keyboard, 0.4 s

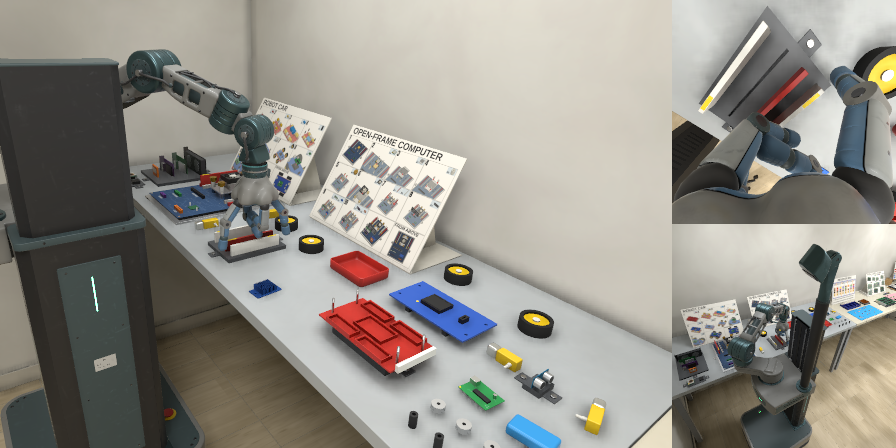R -173 511 1121, 0 100 0, 60 0 -80, 0, tips 0 16 136, 87 0 158, 0 -20 98, -87 0 158. Base. Camera 558, 2 39 92, 100 -5 0

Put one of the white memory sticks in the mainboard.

> f3
